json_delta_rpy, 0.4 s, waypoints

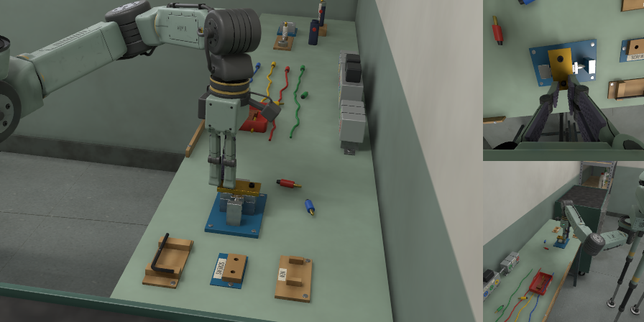R 643 9 73, 0 0 -100, -22 -98 0, 15. Base. Camera 691 -896 543, -2 90 -44, 100 5 6

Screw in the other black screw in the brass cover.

{"arm": {"position": {"x": 1.0, "y": -4.7, "z": 0.5}, "rotation": {"roll": 0.0, "pitch": 0.0, "yaw": 40.5}}, "base": {"forward": -0.4, "left": -0.1, "turn_left": 0.0}}
